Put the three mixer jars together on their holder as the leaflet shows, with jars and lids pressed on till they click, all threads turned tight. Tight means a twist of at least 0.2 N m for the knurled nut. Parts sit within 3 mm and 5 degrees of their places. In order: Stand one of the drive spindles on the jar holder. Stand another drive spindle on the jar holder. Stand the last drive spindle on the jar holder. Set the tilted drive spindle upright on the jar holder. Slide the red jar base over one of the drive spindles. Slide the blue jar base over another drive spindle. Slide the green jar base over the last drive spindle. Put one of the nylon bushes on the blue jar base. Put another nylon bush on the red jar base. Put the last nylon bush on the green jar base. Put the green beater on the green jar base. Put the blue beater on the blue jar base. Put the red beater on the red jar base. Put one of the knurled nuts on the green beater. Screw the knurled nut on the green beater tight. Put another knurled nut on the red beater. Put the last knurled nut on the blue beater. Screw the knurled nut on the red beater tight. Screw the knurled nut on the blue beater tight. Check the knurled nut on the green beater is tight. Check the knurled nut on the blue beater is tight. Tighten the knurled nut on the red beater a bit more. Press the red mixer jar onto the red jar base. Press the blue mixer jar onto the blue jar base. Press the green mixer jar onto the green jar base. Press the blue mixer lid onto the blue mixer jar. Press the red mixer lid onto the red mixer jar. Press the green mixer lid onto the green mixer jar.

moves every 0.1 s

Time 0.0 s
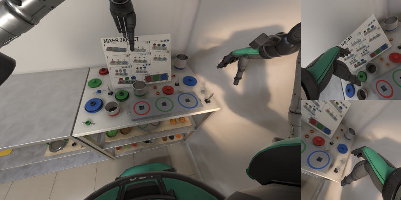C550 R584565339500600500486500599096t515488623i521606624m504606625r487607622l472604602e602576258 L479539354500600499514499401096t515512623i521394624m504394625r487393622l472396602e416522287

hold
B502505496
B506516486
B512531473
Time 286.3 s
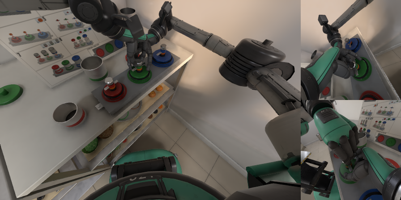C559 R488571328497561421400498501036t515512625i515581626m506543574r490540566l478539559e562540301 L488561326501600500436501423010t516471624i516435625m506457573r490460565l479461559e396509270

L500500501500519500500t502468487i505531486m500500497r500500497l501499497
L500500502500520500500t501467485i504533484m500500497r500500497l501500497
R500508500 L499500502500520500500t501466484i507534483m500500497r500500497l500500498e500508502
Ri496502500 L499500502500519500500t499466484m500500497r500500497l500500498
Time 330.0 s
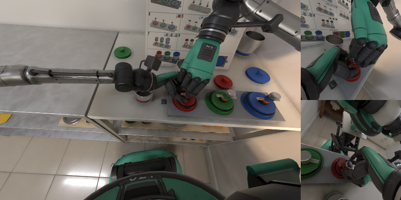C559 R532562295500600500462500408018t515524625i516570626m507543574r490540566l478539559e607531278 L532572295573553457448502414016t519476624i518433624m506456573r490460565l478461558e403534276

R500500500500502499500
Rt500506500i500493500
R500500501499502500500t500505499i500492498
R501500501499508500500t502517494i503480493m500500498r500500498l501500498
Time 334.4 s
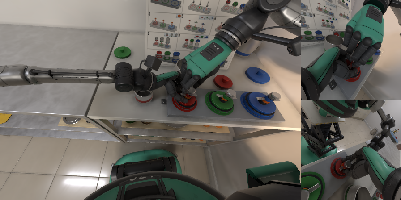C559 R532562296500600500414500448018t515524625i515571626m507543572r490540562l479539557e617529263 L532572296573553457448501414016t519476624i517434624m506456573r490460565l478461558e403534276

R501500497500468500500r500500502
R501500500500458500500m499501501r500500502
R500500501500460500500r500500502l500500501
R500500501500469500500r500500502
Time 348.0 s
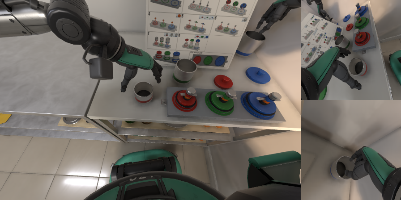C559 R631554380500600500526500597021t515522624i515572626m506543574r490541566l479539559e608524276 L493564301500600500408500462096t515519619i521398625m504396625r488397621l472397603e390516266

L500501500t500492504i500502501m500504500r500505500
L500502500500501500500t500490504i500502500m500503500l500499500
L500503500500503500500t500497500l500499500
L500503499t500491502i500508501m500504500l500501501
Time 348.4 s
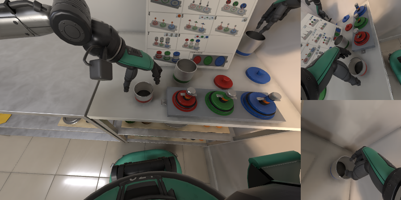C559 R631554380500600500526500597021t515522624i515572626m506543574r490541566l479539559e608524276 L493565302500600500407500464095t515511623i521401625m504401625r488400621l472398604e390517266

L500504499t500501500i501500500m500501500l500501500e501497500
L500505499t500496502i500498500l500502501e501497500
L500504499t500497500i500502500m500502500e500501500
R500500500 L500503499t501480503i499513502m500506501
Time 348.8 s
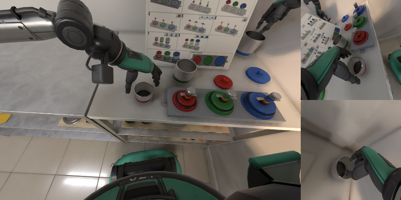C559 R631554380500600500526500597021t515522624i515572626m506543574r490541566l479539559e608524276 L493567301500600500407500464087t515505624i521404626m504403625r488400621l472402606e390517266

Lt500501500i500499500m500499500
Lt500504499l500498499
L500501500
L500510500
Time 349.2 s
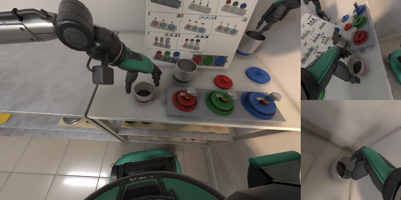C559 R631554380500600500526500597021t515522624i515572626m506543574r490541566l479539559e608524276 L493568301500600500407500464089t515505624i521402626m504401625r488400621l472402605e390517266

L500518500
L500518499
L500512500
L500508500
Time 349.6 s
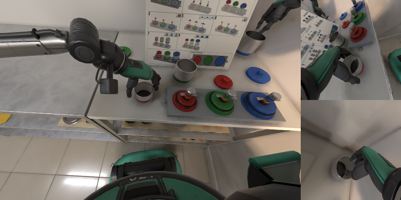C559 R631554380500600500526500597021t515522624i515572626m506543574r490541566l479539559e608524276 L493574301500600500407500464090t515506624i521401626m504401625r488400621l472401605e390520266

L500506499
hold
L500501500
hold
hold
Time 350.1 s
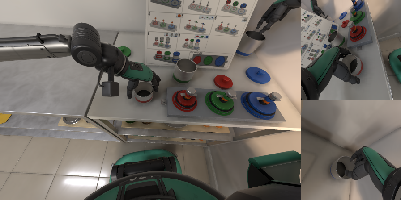C559 R631554380500600500526500597021t515522624i515572626m506543574r490541566l479539559e608524276 L493576301500600500407500464090t515506624i521401626m504401625r488400621l472401605e390521267

L500499500501499501500t500496500i500501499m500503500r500503500l500503501
L501499500501498501500t500493500i500503499m500505500r500505500l500505502
Li500504500m500505500r500505500l500505502
Lt500494500i500506500m500505500r500506500l499506502
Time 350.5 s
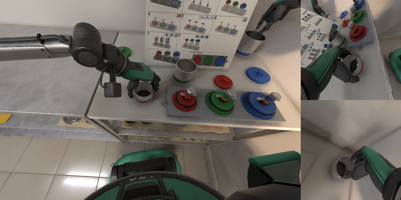C559 R631554380500600500526500597021t515522624i515572626m506543574r490541566l479539559e608524276 L493576301499600501407500463079t515499624i521405625m504406625r488405621l473410609e391521267

Lt500493500i500506500m500505500r499505500l499505501
Lt500493500i500505500m500505500r499506500l499503500
Lt500494500i500506500m500505500r500506500l500499499
Lt500499500i500506500m500505500r500506500l499497498
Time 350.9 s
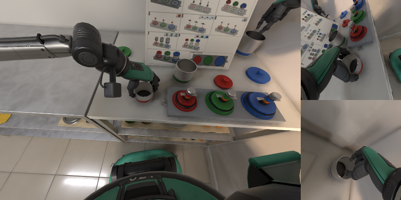C559 R631554380500600500526500597021t515522624i515572626m506543574r490541566l479539559e608524276 L493576301499600501407500463068t515494624i521411625m504411625r487413621l473418611e391521267

Lt500490500m500502500l499497498
Lt501470497i500513500m500506500l499497498
Lt503452488i499522498m500511498l499497498
Lt504450485i499527497m500514498l499496498
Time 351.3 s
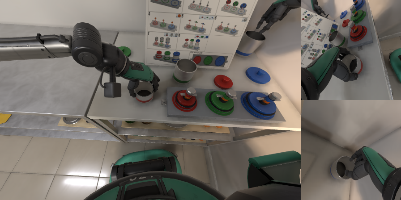C559 R631554380500600500526500597021t515522624i515572626m506543574r490541566l479539559e608524276 L493576301499600501407500463064t515490624i521411625m504411625r487416621l473418611e391521267

Lt505451484i499530496m501518497r500501500l499497498
Li499532496m501519497r500503500l499499498
hold
Lr501507500
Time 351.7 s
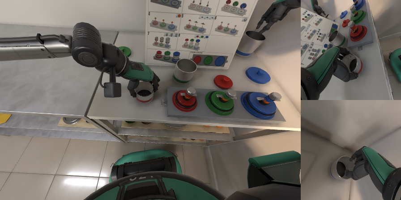C559 R631554380500600500526500597021t515522624i515572626m506543574r490541566l479539559e608524276 L493576301499600501407500463063t515489624i521411625m504410625r487417621l473418610e391521267

hold
L500499500
L500496500
L500485500
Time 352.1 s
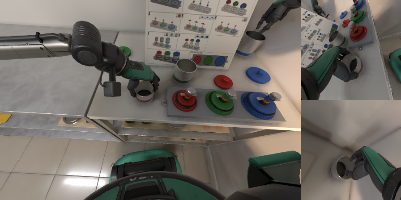C559 R631554380500600500526500597021t515522624i515572626m506543574r490541566l479539559e608524276 L493575301499600500407499463063t517489624i521411625m504411625r488418622l472417609e391520267

L500472499500501500500e500486498
L505457498500503500500e502481500
L512448498500506499500e509479505
L525451495499508499500
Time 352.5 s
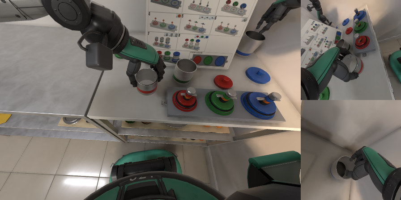C559 R631554380500600500526500597021t515522624i515572626m506543574r490541566l479539559e608524276 L497557301500600501405500468063t517489624i521411625m504411625r488418622l472417609e392513268

L538459493499508500500t502452484r500506499
L550472491500508500500
L556483490500507500500e547486526
L554491490500506499500e546487521
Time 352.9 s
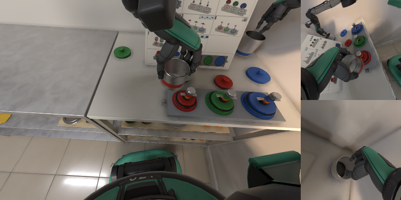C559 R631554380500600500526500597021t515522624i515572626m506543574r490541566l479539559e608524276 L518546297500600500402500479063t516489624i521411625m504411625r487419621l472417609e409507277

L548495491500506499500e542491516
L536501494500504499500
L524505496500502499500
L511509498
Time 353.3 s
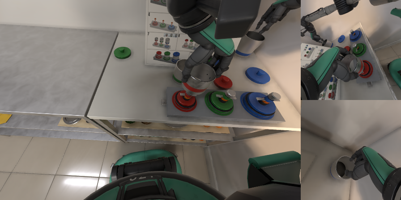C559 R631554380500600500526500597021t515522624i515572626m506543574r490541566l479539559e608524276 L532547294500600499401500485063t516489624i521411625m504411625r487419621l472417609e423505283

L503508500
L500507500t501451484r501505500
L499506499
hold
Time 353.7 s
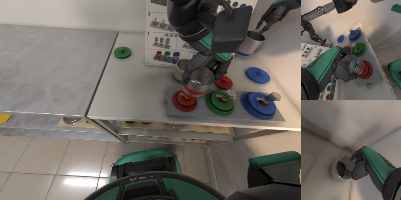C559 R631554380500600500526500597021t515522624i515572626m506543574r490541566l479539559e608524276 L532550294501600499401501484063t515489624i521411625m504411625r487418622l472417609e424506283

L499501500
hold
L500500500
L500501500
L500507500500500501500
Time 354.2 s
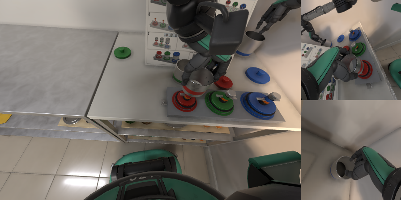C559 R631554380500600500526500597021t515522624i515572626m506543574r490541566l479539559e608524276 L532550294501600499401501484063t515489624i521411625m504411625r487418622l472417609e424506283

L500515499
L500522499501500501500
L500526500e501507502
L500524500e501507502
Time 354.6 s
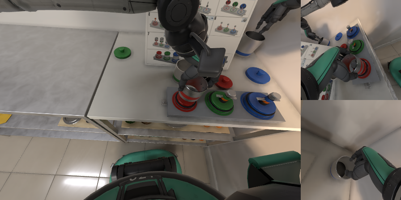C559 R631554380500600500526500597021t515522624i515572626m506543574r490541566l479539559e608524276 L532559294499600500401499484063t515489624i521411625m504411625r487418622l472417609e424509284

L500518499e500504501
L500509499
hold
L499500500
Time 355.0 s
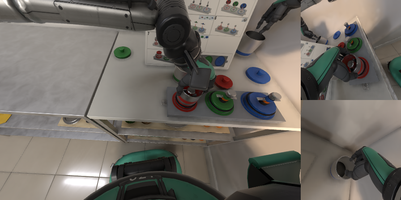C559 R631554380500600500526500597021t515522624i515572626m506543574r490541566l479539559e608524276 L532564294499600500401500484063t515489624i521411625m504411625r487418622l472417609e424510284

hold
hold
L500499499
L501500498
